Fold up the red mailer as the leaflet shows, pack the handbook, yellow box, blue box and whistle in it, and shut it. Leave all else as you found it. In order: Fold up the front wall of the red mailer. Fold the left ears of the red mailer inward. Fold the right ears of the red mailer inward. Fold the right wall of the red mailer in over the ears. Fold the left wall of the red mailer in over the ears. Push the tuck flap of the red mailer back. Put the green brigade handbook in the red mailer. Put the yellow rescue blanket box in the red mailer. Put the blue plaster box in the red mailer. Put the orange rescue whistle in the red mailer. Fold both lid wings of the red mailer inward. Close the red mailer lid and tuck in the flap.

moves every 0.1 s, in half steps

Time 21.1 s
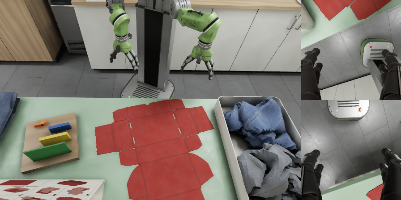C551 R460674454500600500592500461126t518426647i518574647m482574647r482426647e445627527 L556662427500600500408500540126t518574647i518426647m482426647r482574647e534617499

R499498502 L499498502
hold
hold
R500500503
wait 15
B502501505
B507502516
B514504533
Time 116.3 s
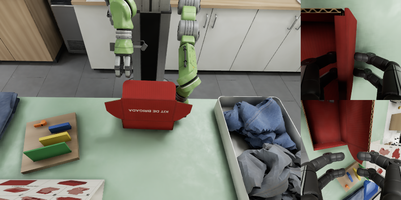C551 R471635384500584446500446416022t518481629i518519629m482519629r482481629e453620483 L525695380483599499599517500008t518512628i518488627m482488629r482512628e540624457

R382538526526502500500t500497502i500502502m500502502r500498502 L501478511492498478500t500503500i500498500m500497500r500502500
R383538519524502502500 L500454526485498480500t500506500i500494500m500493500r500506500
R380538512524500502500r500497502 L499430540480498484500t500506501i500493502m500492501r500507501
R383538519524500502500 L499412546479500491500t500505502i500494503r500507502
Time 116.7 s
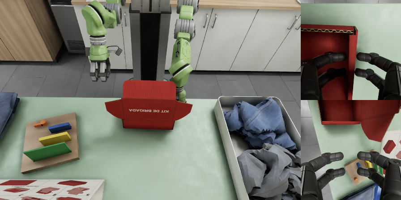C551 R443644389500593464500464407025t518479631i518520631m482520630r482480630e445618482 L525686384498599490600502500020t518519629i518483627m482482629r482517628e538628467

R384536530524500502500e462496480 L500410541481500495500i500496503
R386538537524500502500 L500424536488500498500i500497502m500498501e503504541
R394536536523500500500 L509442530494502501500t500501501r500502501
R433524526514500501500 L549452519497510500500t500502500i500498500m500498500
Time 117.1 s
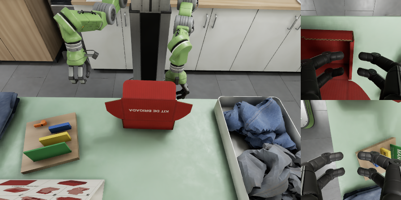C551 R419653396501598481500481402026t518479631i518520631m482521630r482479630e437617478 L525670392500598479600500500027t518522631i518479630m482478630r482521630e539629478

L596456508497518500500m500499500
R502498504 L624456505499522502500t500501500i500499500m500499500r500501500
L629456506499522502500
L627456504500522500500
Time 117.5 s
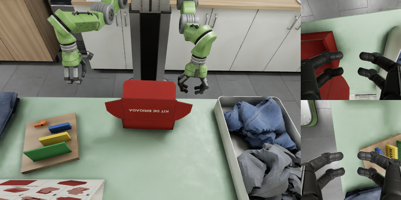C551 R416654397500599483500483401026t518479631i518520631m482521630r482479630e436616478 L548661392496597478599501485030t518523631i518478630m482477630r482523631e547627479

L624456505498522499500
L623456503498524499500
L613460506498522499500
L573474505498514499500
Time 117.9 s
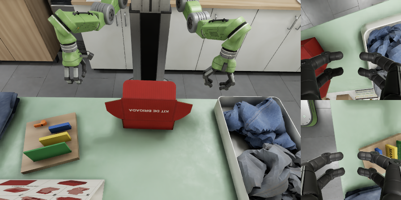C551 R416654397500599483500483401026t518479631i518520631m482521630r482479630e436617479 L573652393492597478595501469030t518523631i518477630m482477630r482523631e558622475

L527490504
hold
hold
hold
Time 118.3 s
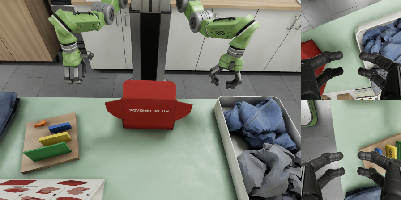C551 R416653397500599483500483401026t518479631i518520631m482521630r482479630e436617479 L577651393492597477594500467030t518523631i518477630m482477630r482523631e559621475

hold
L500498503
R500496503 L499498504
hold
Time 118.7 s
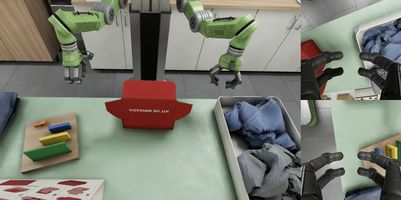C551 R416653397500599483500483401026t518479631i518520631m482521630r482479630e436616479 L577651393492597477594500467030t518523631i518477630m482477630r482523631e559621475

hold
hold
hold
B501495504
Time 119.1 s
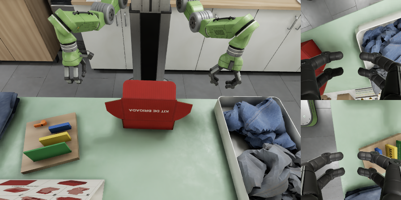C551 R416653397500599483500483401026t518479631i518520631m482521630r482479630e436616479 L576651393492597477594500467030t518523631i518477630m482477630r482523631e559621475

B505485512
L498498503 B509472522
B512460530
B515451537
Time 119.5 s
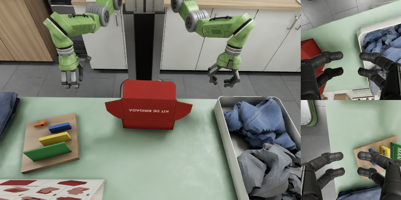C551 R414653388501599483507483402026t518479631i518520631m482521630r482479630e429616472 L574651395493597477596500474030t518523631i518477630m482477630r482523631e552621475

B518445542
B520441546
B520439548
B520440547
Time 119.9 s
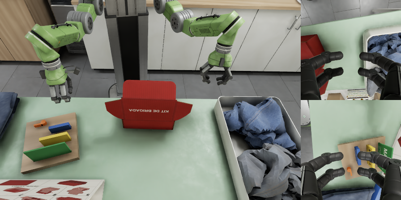C551 R409653369503599483520483404026t518479631i518520631m482521630r482479630e415616455 L567651397497597476599500487030t518523631i518477630m482477630r482523631e536621474

B519444544
B517450539
B514458533
B510468525
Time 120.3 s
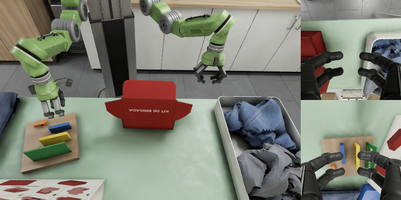C551 R408654353505599484530483406026t518479631i518520631m482521630r482479630e404616438 L561651398500597476600500498030t518523631i518477630m482477630r482523631e522621471

B506479517
hold
hold
hold
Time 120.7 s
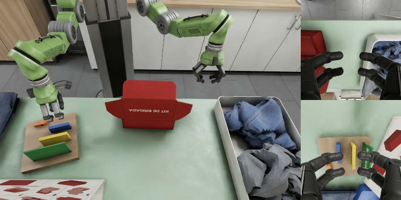C551 R409653351506599484532483407026t518479631i518520631m482521630r482479630e401616434 L561651399500597476600500500030t518523631i518477630m482477630r482523631e518621470

hold
hold
hold
hold
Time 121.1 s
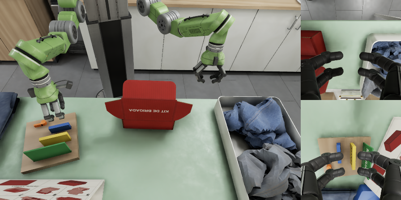C551 R409653350506599484532483407026t518479631i518520631m482521630r482479630e401616434 L561651399500597476600500500030t518523631i518477630m482477630r482523631e519621470

hold
hold
hold
hold
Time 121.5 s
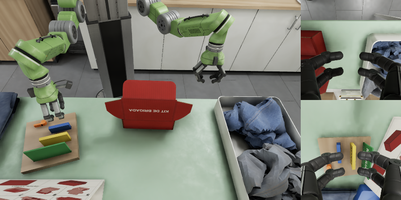C551 R409653351505599484532483407026t518479631i518520631m482521630r482479630e401616434 L561651399500597476600500500030t518523631i518477630m482477630r482523631e518621470

R488512457507502503500
R478526413516502505500
R473528396518502507500
R477526404516502505500
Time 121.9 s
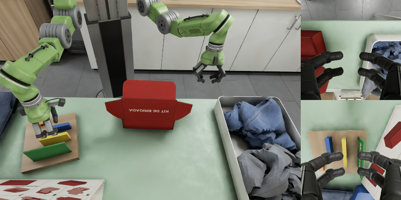C551 R404658334502600495531495405026t518479631i518521631m482521630r482479630e401610417 L561651398500597476600500500030t518523631i518477630m482477630r482523631e518621470

R478522416513502506500
R484510446
hold
R498498503497500500500
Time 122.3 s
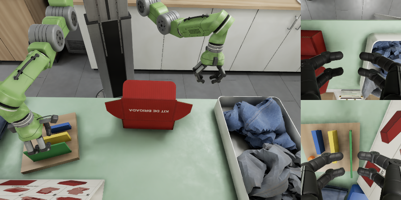C551 R402661325500600500531500405026t518479631i518521631m482521630r482479630e400602402 L561651399500597476600500500030t518523631i518477630m482477630r482523631e518621471

hold
R499502502
R489532494
R473566489t500503500i500498500m500499500r500502500
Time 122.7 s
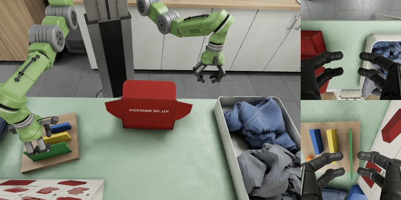C551 R400665324500600500531500405026t518479631i518520631m482521630r482479630e400603402 L561651399500597476600500500030t518523631i518477630m482477630r482523631e518621470

R475576493t500507500i500495500m500495500r500505500
R487560497i500495500
R498534503i500495500m500495500r500505500
R500512503t500502500i500495500m500495500r500505500
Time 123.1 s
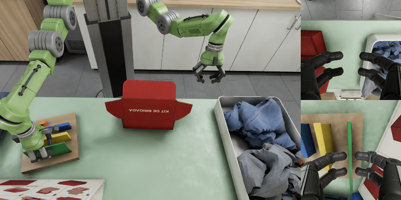C551 R398676323500600500531500405013t518485631i518515631m482515630r482485630e398608401 L561651399500597476600500500030t518523631i518477630m482477630r482523631e518621470

R502500504t500502500i500495500m500495500r500505500
Rt500503500i500495500m500495500r500505500
Rt500504500i500495500m500495500r500505500
Rt500504500i500495500m500495500r500505500
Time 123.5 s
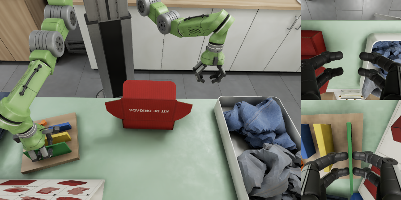C551 R398676323500600500531500405004t518489631i518509631m482510631r482490631e398608401 L561651399500597476600500500030t518523631i518477630m482477630r482523631e518621470

Rt500504500i500495500m500495500r500501500
Rt500500499i500498499m500498499r500502499
Rt500502497i500495496m500495496r500506496
Rt500505496i500491494m500492494r500510494
R500492503t500506496i500491494r500510494
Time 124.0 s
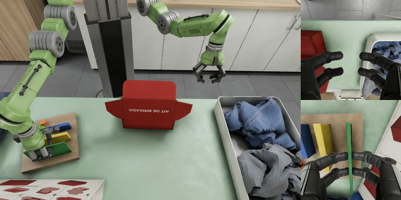C551 R398676323500600500531500405002t518490630i518508630m482508630r482491630e398608401 L561651399500597476600500500030t518523631i518477630m482477630r482523631e518621470

R500474503i500492495
R500446503
R502408507500502500500t500504497
R512392523500504500500
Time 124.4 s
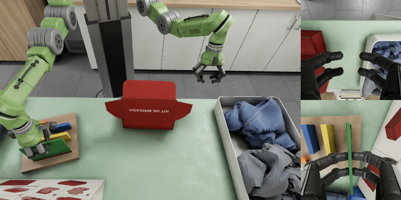C551 R398669323500600500530500405001t518490630i518508630m482508630r482491630e398604401 L561651399500597476600500500030t518523631i518477630m482477630r482523631e518621470

R535410556497508500500
R555444585497512500500
R568474603497514500500
R573490610497516498500e527530598
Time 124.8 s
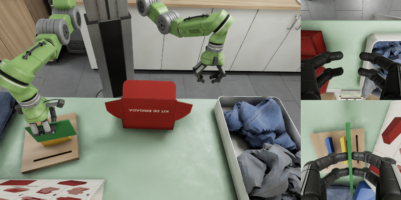C551 R408653338500600496523496403001t518490630i518508630m482508630r482491630e403604416 L561651399500597476600500500030t518523631i518477630m482477630r482523631e518621470

R574500613497518498500e522534597
R574500613498518499500e520540593 Le502498497
R575502611498518499500
R576502610497516498500
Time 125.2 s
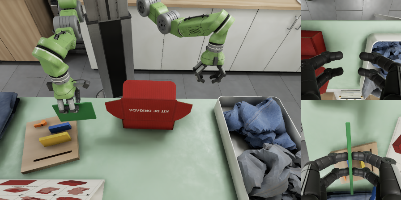C551 R424653360500600492510492401001t518490630i518508630m482508630r482491630e407612438 L561651399500597476600500500030t518523631i518477630m482477630r482523631e518621470

R577502608496516499500
R585504599493514499500
R602506574488510498500
R618508548484506498500
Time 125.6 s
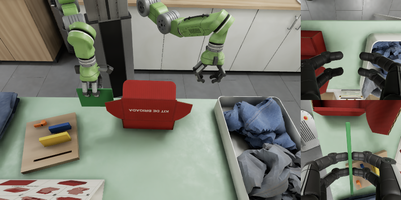C551 R442653379499599485501485401001t518490630i518508630m482508630r482491630e409619452 L561651399500597476600500500030t518523631i518477630m482477630r482523631e518621470

R627510524478504498500
R628512513476502498500
R629512508474500497500
R630510507473498499500
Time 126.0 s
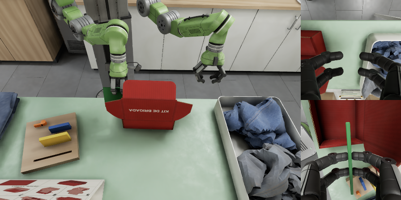C551 R468655382499595469499469405001t518490630i518508630m482508630r482491630e418622452 L561651399500597476600500500030t518523631i518477630m482477630r482523631e518621470

R630508507473498499500
R610508506476500498500
R562504506
hold
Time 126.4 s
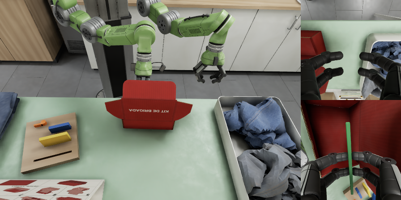C551 R490657382498589455499455411001t518490630i518508630m482508630r482491630e429623451 L562651399500597476600500500030t518523631i518477630m482477630r482523631e518621470

hold
R494498501500498497500
Rt501504498m500492495r500510494
hold
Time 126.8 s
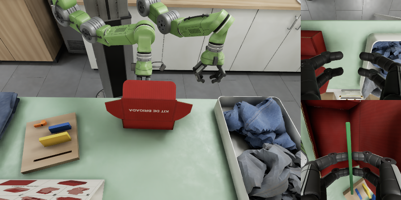C551 R490657382500589455499455411001t518490630i518508630m482508630r482491630e429623451 L561651399500597476600500500030t518523631i518477630m482477630r482523631e518621470

R502514494497500500500
R511550480492500501500
R515582471490500500500
R509592466
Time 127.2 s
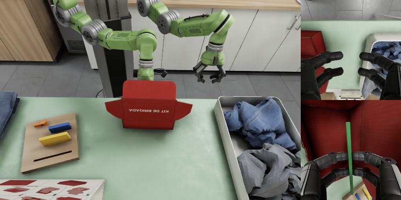C551 R493666378499587451499451413001t519490630i518508630m482508630r482491630e430627451 L562651399500597476600500500030t518523631i518477630m482477630r482523631e518621470

R501580470
R498556480
R496534492t500502499i500495497m500495497r500506496
R497514498504500498500t500501500i500499500m500499500r500501500
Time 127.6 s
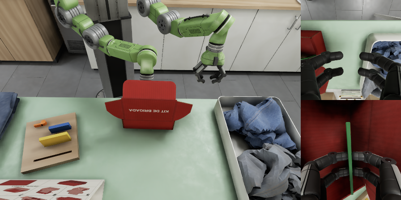C551 R493679374499587450499450413001t519490630i518508630m482508630r482491630e430630449 L562651399500597476600500500030t518523631i518477630m482477630r482523631e518621470

R498506503511500499500t500499500i500501500m500501500r500499500
R498508506516500500500t500498500i500502500m500501500r500499500
R498512509520500501500i500502500m500502500r500498500
R498514509524500499500t500497500i500503500m500503500r500498500
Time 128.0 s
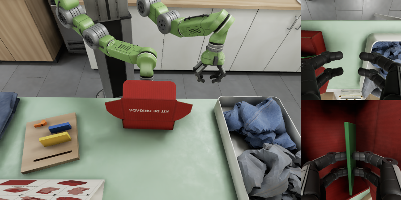C551 R493681375499591460499460409006t519488630i518510630m482510630r482489631e431629447 L561651399500597476600500500030t518523631i518477630m482477630r482523631e518621470

R497516510526500500500t500493500i500509500m500509500r500492500
R498518512527500498500t500488500i500513500m500513500r500487500
R498522512528500500500t500491500r500490500
R497524510528500500500t500495501
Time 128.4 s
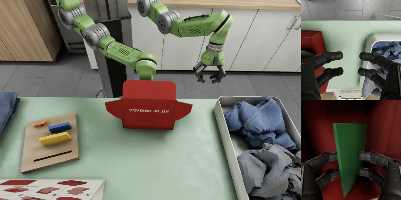C551 R493686377500598478499478402028t519477630i518521630m482521630r482478631e434625441 L561651399500597476600500500030t518523631i518477630m482477630r482523631e518621470

R497520513526500500500t500499500i500503500
R498508519
R497494523
R497482520
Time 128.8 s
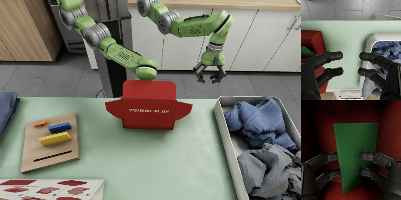C551 R493688381500599489499489401032t519476630i518524630m482524630r482476631e435624439 L562651399500597476600500500030t518523631i518477630m482477630r482523631e518621470

R498478516
R499486507
R499494502
hold
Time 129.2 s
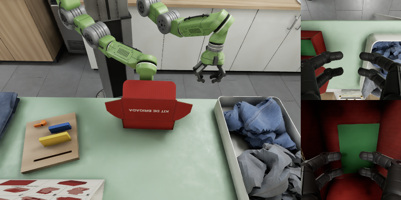C551 R493685383500599489499489401032t519476630i518524630m482524630r482476631e435623440 L561651399500597476600500500030t518523631i518477630m482477630r482523631e518621470

hold
hold
hold
R496498502
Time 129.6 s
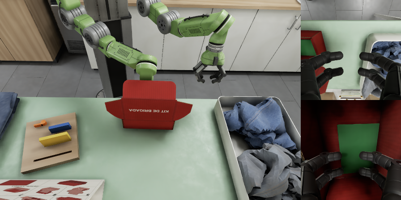C551 R493685383500599489499489401032t519476630i518524630m482524630r482476631e435623440 L561651399500597476600500500030t518523631i518477630m482477630r482523631e518621470

R496498502
hold
hold
R496474502
R496446502
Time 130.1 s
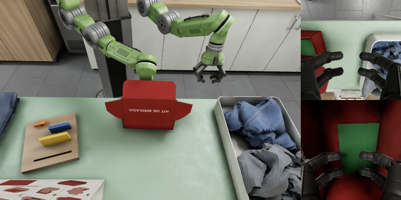C551 R493684383500599489499489401032t519476630i518524630m482524630r482476631e434622441 L562651399500597476600500500030t518523631i518477630m482477630r482523631e518621470

R492426507
R478424511t500499500i500501500m500501500r500499500
R435446507503500500500
R390476499r500499500
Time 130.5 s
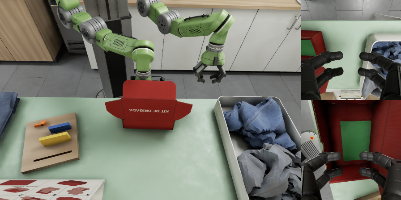C551 R487670384500599489499489401033t519475630i518524630m482524630r482476631e430618443 L562651399500597476600500500030t518523631i518477630m482477630r482523631e518621470

R366494498e424522531
R363496495502500501500
R363498495503498502500
R367496491503498502500
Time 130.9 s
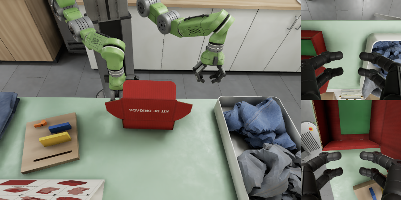C551 R460669383501600490500490400033t519475630i518525630m482525630r482475631e414622450 L561651399500597476600500500030t518523631i518477630m482477630r482523631e518621470

R372498474503496502500
R378498454504492501500
R387500430504488501500
R399500414505484504500
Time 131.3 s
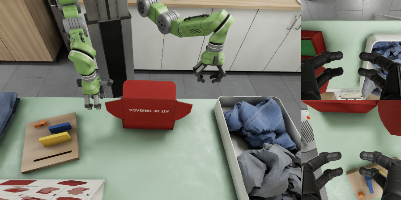C551 R435668375502600493505493400033t519475630i518525630m482525630r482475631e407622449 L561651399500597476600500500030t518523631i518477630m482477630r482523631e519621470

R403500407505482504500
R403500407503482502500
R402500408503480502500
R402500411503480502500
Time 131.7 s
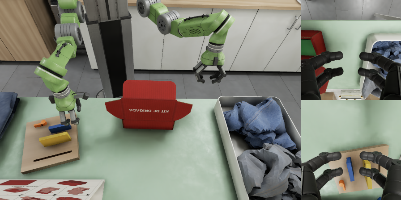C551 R415669355501600498519498402033t519475630i518525630m482525630r482475631e404620432 L561651399500597476600500500030t518523631i518477630m482477630r482523631e518621470

R403498410504480501500
R409498415502482501500
R441498445
R477498481499496502500
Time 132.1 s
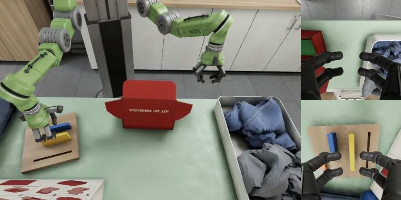C551 R398669339501600501530500405033t519475630i518525630m482525630r482475631e398614416 L561651398500597476600500500030t518523631i518477630m482477630r482523631e518621470

hold
hold
hold
R500500500
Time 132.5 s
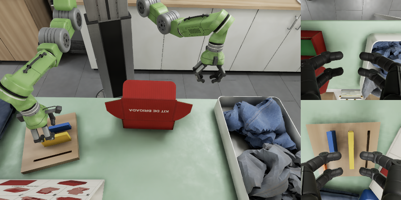C551 R398668339500600500530500405033t519475630i518525630m482525630r482475631e398614416 L561651399500597476600500500030t518523631i518477630m482477630r482523631e518621470

R501522498
R503556500
R504574501t500506500i500495500m500495500r500505500
R503566502497500500500
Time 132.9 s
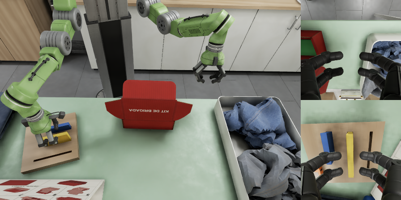C551 R398678339500600501530501405031t519476630i518524630m482524630r482476631e399619416 L561651399500597476600500500030t518523631i518477630m482477630r482523631e518621470

R500542503i500495500m500495500r500505500
R499518504i500495500m500495500r500505500
R500504503t500501500i500495500m500495500r500505500
Rt500502500i500495500m500495500r500505500
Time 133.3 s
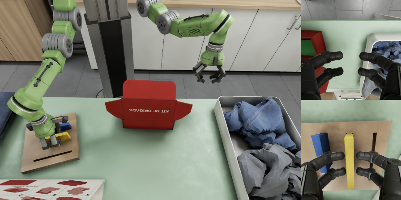C551 R398684339500600500530500405020t519481630i518517630m482517630r482483631e399621417 L561651399500597476600500500030t518523631i518477630m482477630r482523631e518621470

Rt500503500i500495500m500495500r500505500
R499498502t500504500i500495500m500495500r500505500
Rt500504500i500495500m500495500r500502500
Rt500504500i500499500m500501500r500500499
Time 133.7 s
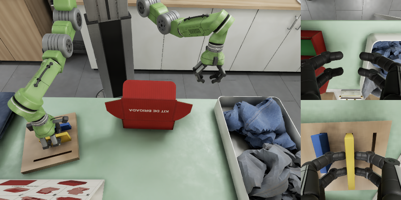C551 R398684339500600499530499405011t519485631i518512631m482513631r482486632e399621417 L561651399500597476600500500030t518523631i518477630m482477630r482523631e518621470

Rt500500499i500498499m500498499r500504498
Rt499502498i500494497m500494497r500508496
Rt500504497i500490495m500490495r500511495
R500500503t500505497i500490495m500490495
